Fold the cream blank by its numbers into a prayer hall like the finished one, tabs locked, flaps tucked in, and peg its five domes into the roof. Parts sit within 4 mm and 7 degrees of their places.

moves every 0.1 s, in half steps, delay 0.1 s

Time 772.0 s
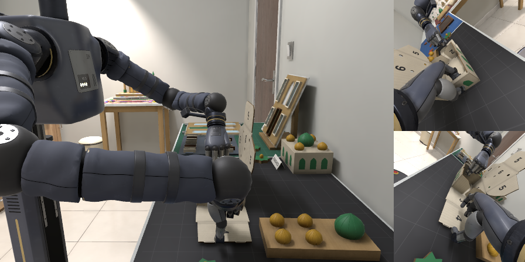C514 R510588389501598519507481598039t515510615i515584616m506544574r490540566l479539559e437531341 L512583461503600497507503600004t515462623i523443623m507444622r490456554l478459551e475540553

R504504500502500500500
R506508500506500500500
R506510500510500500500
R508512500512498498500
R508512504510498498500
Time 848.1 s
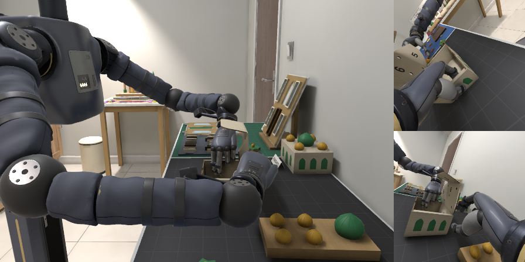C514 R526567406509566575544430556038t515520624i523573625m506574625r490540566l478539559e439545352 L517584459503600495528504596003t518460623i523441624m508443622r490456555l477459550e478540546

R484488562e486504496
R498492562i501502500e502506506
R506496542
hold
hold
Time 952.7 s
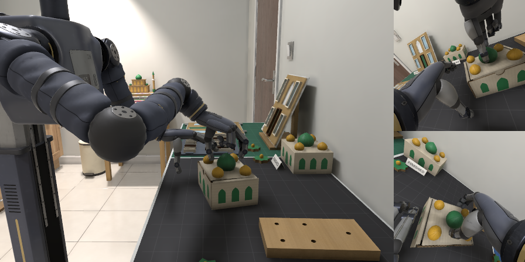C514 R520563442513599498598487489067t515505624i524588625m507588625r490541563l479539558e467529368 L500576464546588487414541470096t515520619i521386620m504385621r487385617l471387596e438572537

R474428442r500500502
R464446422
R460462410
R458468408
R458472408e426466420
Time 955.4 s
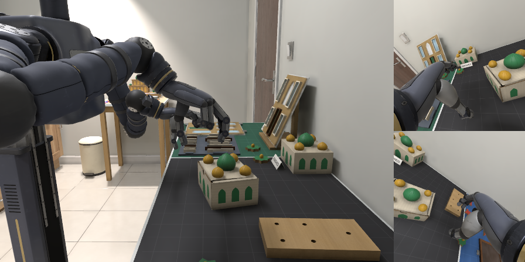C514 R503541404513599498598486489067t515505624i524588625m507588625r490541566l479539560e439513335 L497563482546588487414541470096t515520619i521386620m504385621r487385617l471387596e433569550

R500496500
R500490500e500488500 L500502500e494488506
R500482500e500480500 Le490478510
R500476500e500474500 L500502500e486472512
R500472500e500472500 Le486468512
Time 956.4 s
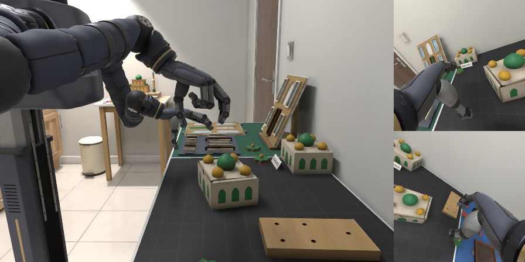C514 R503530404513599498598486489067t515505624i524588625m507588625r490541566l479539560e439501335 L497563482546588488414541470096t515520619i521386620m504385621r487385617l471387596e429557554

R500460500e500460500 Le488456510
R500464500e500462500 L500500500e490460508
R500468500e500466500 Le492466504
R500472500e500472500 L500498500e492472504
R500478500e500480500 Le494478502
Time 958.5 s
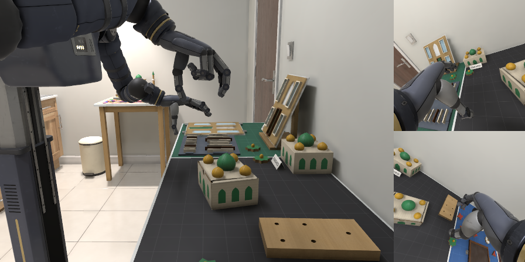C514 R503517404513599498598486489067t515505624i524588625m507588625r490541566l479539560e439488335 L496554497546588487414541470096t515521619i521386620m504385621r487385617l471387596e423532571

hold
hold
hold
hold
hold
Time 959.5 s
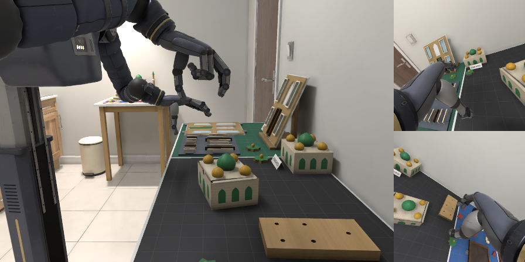C514 R503517404513599498598486489067t515505624i524588625m507588625r490541566l479539560e439488335 L496554497546588488414541470096t515521619i521386620m504385621r487385617l471387596e423532571

done
